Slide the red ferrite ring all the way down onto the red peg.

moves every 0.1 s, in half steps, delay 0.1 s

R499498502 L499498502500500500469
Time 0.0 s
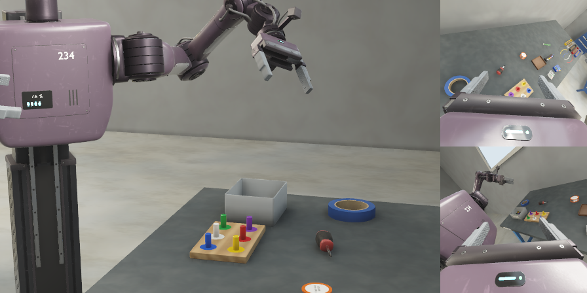C513 R399552596586518548539539417110e284572611 L536557659523560424420468450110e474554756

L499510504502498501500
R499500502 L502530508507492502460
L505556511514486507464
L507578517521480509469
L503590520523478510500e497486503
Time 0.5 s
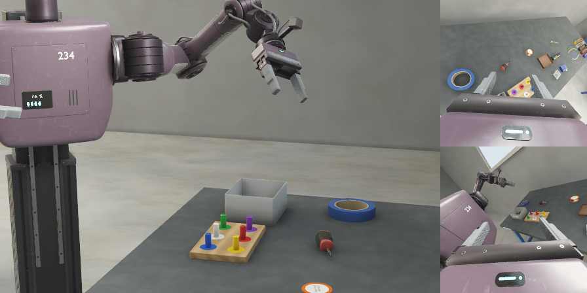C513 R399552596586518548539539417110e284572611 L537566661526567431425469442068e473553757

L498588523523476510489e501486502
L490584523525476510500e506482500
L484580525526476512494e512482497
L478574525526476512500e515476496
L472570526525476510500e512450497
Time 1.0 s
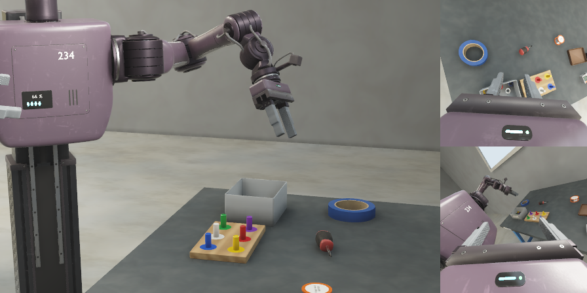C513 R399552596586518548539539417110e284571611 L535590666531584455444478420044e473549757

L465568526525476510500e519442493
L461562525525476510500e531444485
L461554525523478510500e539458481
L463544522519480509497e539482481
L468536519517484508500e541530485
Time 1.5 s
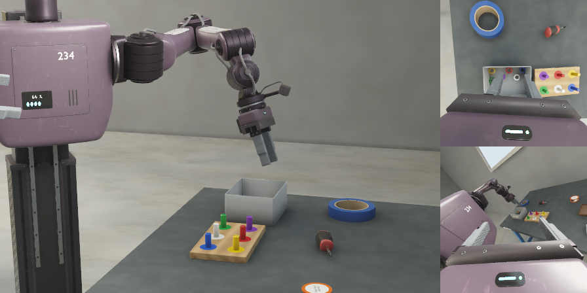C513 R399552596586518548539539417110e284572611 L525607673529594483464494407044e480536754

L477526514512490507500e537546484
L488514507507494504500e526524487
Le512504493
hold
hold
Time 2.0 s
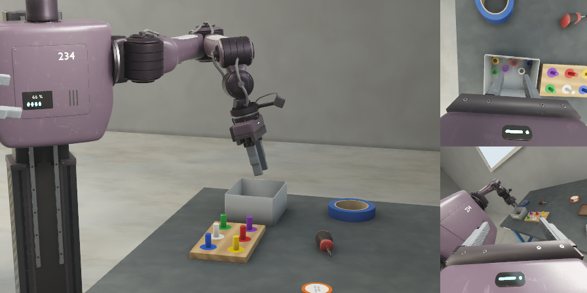C513 R399553596586518548539539417110e284572611 L521612675526596492472500404041e487542751

hold
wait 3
L506514500e507490494
L514530496e512470491
L523544494499500498500e520458482
L529552492e527474478
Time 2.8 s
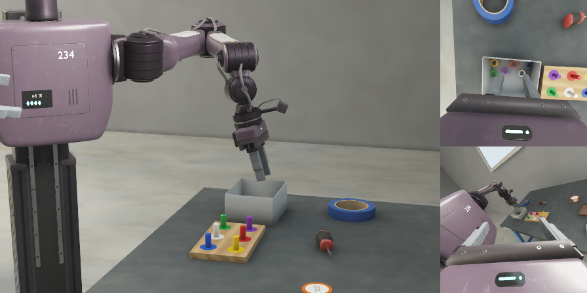C513 R399553596586518548539539417110e284571611 L523617674526596492471500404041e488539750

L523556494
L514558496500500500500
L508552498
L506544498
L502532501
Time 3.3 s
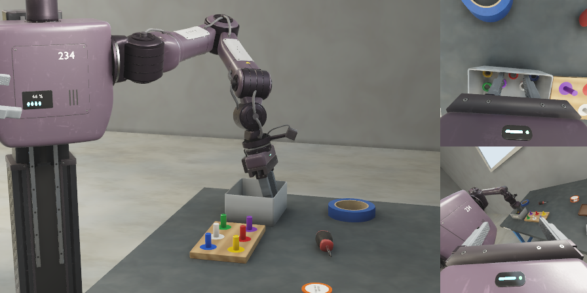C513 R399552596586518548539539417110e284572611 L529632673526596493472500404041e496536745

L501520502499500498460
L500514500
L498514501
L498508501e502508499
hold
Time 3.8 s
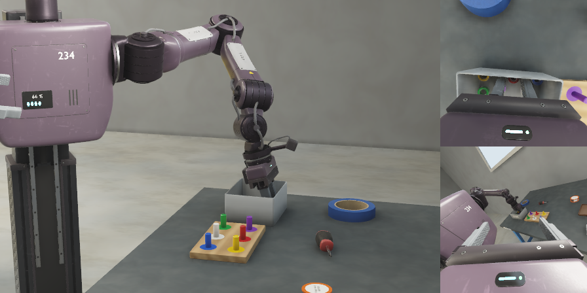C513 R399552596586518548539539417110e284572611 L529638673527596493472501404025e498536743

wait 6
L499498502
hold
hold
hold
L496478501
L493454504
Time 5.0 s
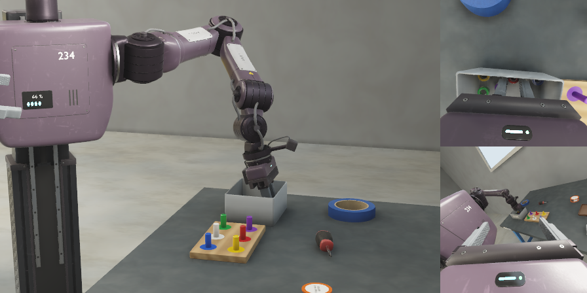C513 R399552596586518548539539417110e284572611 L529637673527596493472501404024e498537743

L489434505
L488420503e477500516
L487414497e484488510
L484418486500504500500e497462495
L476444455501512502500e530450465
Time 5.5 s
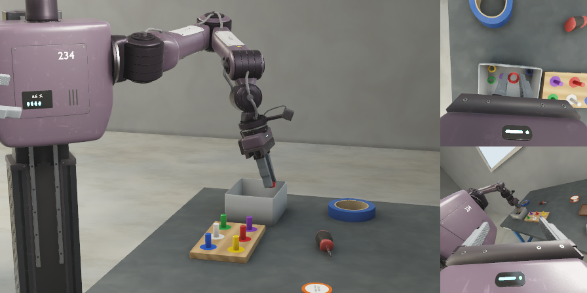C513 R399552596586518548539539417110e284572611 L526617673527596492471500404024e492534747

L467472422501520502500e563462440
L462492403500524500500e581482416
L462502398500526500500e583502409
L462504398500526500500e581526402
L465502406498524501500e568548405
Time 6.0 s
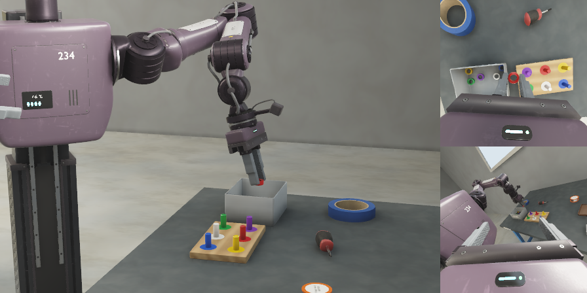C513 R399553596586518548539539417110e284572611 L518612649525596488452501412024e508527731

L473502439498516501500e542546439
L486502473e520528468
L493500489498504499500
L495500491
L495502489500504500500
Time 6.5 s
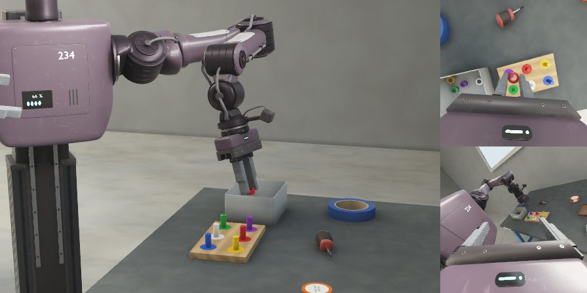C513 R399552596586518548539539417110e284572611 L513613637523596484443500418024e518535717

L497502488
Re499498498 L495502489500502500500e507514481
L495500489500504500500e506508482
Re499498498 L494502491e507506481
Re499498498 L495502489500504500500e506506484
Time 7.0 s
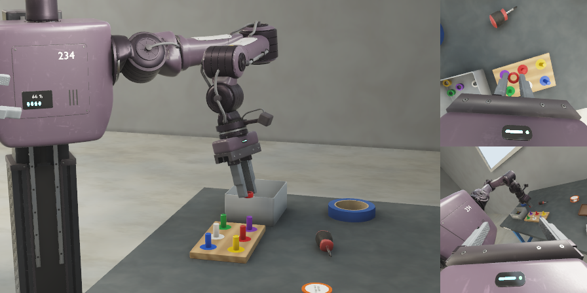C513 R399552596586518548539539417110e284572611 L512614633523596484441500419024e520539713

Re499498498 L495502491e505504486
L498500492e503482487
L498500492e501458487
L493500489498504501500
L490512484498506501500
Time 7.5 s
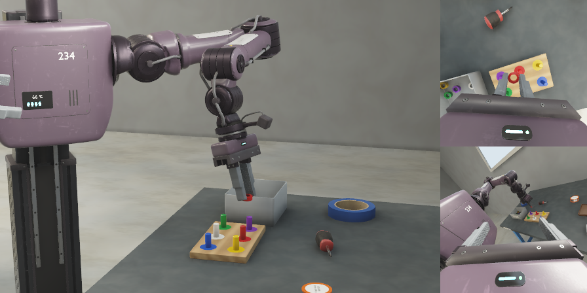C513 R399553596586518548539539417110e284572611 L511615630522596484439500420024e521535709

L490540478500506500500
L490552480500506500500
L493544488
L498526499
L501510502
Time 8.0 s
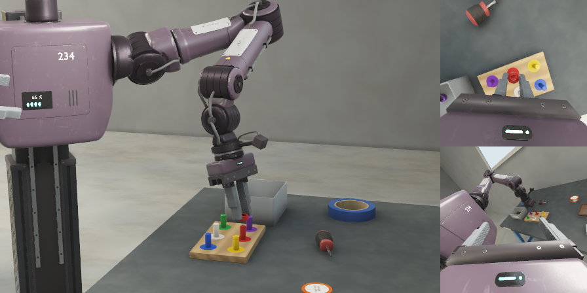C513 R399553596586518548539539417110e284572611 L509625625521596483436500423024e522525698

hold
hold
L499498502
L499500502
L501504502
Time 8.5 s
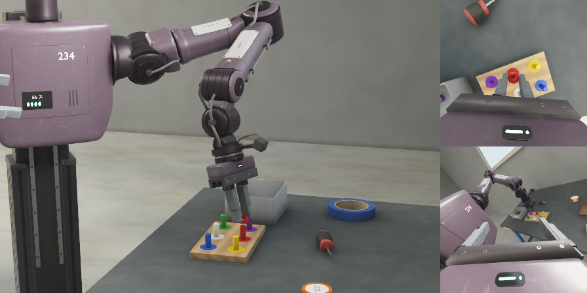C513 R399553596586518548539539417110e284572611 L509625625521596482436500423024e522525698

L501508502
L501508502
L499508502
L499508502
L499508502
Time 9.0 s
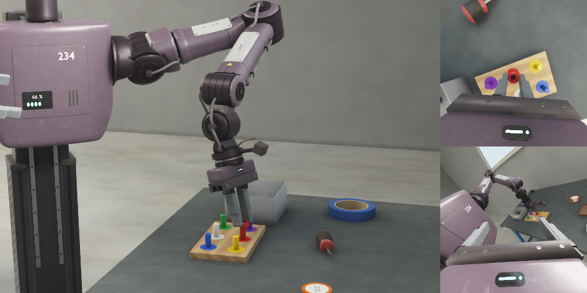C513 R399552596586518548539539417110e284572611 L509628625521596482436500423024e522525697

L499510502
L501510502
L501508502
L499508502
L499508502
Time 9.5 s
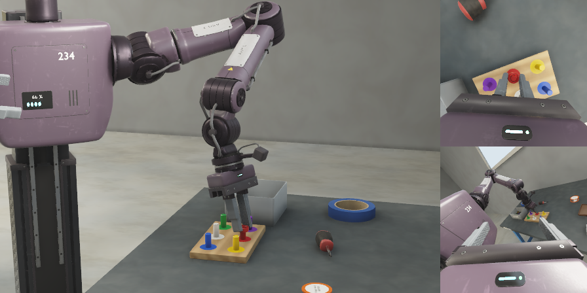C513 R399552596586518548539539417110e284572611 L509631626521596482436500423024e522525695

L501508502
L501508502
L499508502
L499508502
L499508502
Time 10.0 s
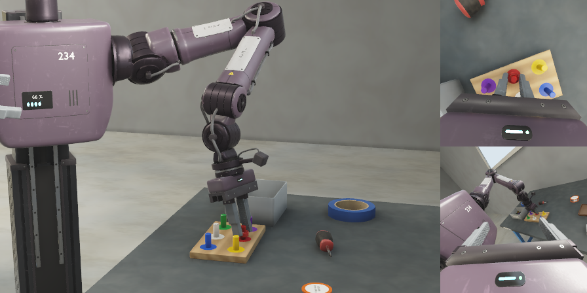C513 R399552596586518548539539417110e284572611 L509634626521596482436500423024e523526694

L498508501
hold
L501502502
hold
hold
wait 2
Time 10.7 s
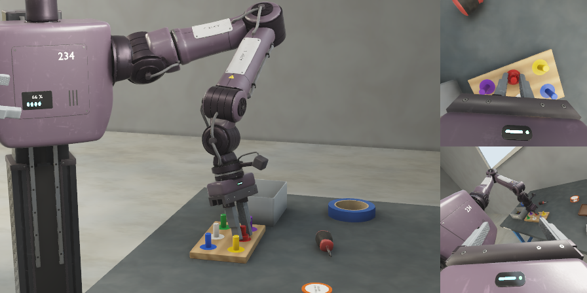C513 R399553596586518548539539417110e284572611 L509635625521596482436500423024e523526692

L499498502500500500522
hold
hold
hold
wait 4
L501490502
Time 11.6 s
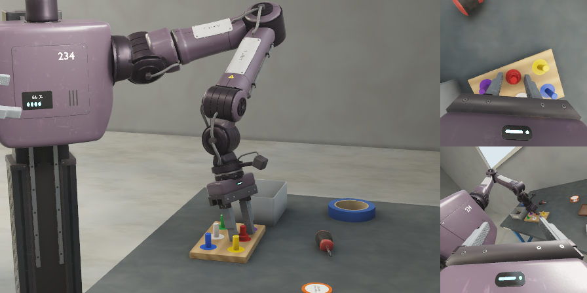C513 R399552596586518548539539417110e284572611 L509635625521596482436500423046e523526692

L501472502
L501448502499500498506
L504426501497500495500
L518418499493500489532
L534428495485500481500e493516550
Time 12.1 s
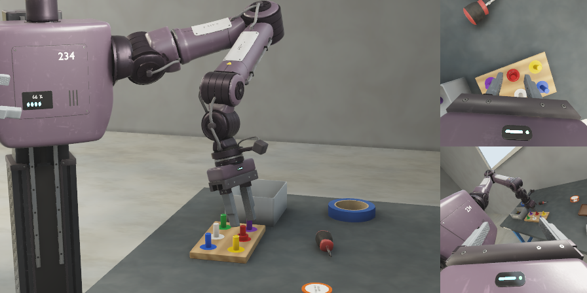C513 R399552596586518548539539417110e284572611 L510625625523595481436500423047e522525699

L544442493481500474540e491510544
L547452490478500471528e488492539
L547460490478500471520
L547462490476500471500
L545462492476500471500
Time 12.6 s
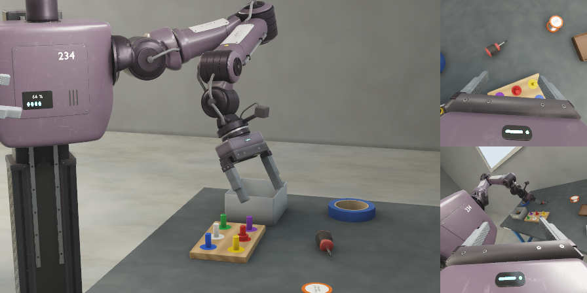C513 R399552596586518548539539417110e284572611 L521609622543583465436501423110e518524710

L542464493478500473500
L535470493482500478500
L524478496488500485500
L512486499493500489500
L504494501
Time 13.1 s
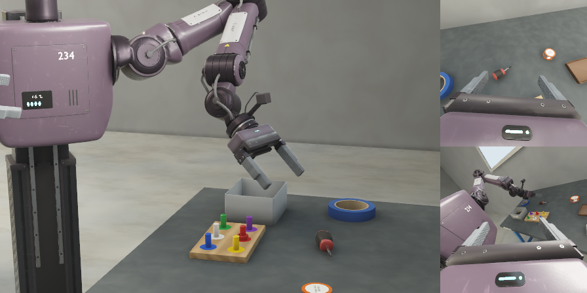C513 R399552596586518548539539417110e284572611 L531601620560564452436501423110e512514715

L501498502498500499500
hold
hold
hold
hold
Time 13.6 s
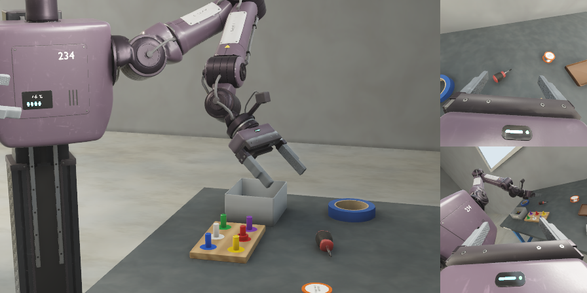C513 R399552596586518548539539417110e284572611 L532600620561562451436501423110e512513715

hold
hold
hold
hold
hold
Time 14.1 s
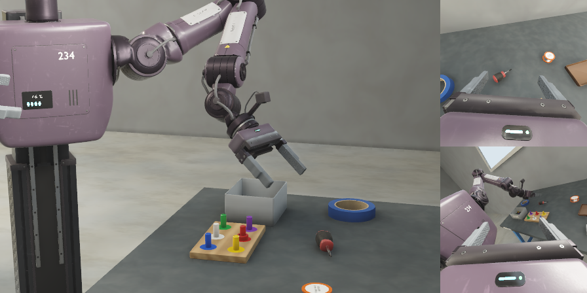C513 R399552596586518548539539417110e284572611 L532600620561562451436501423110e512513715

done
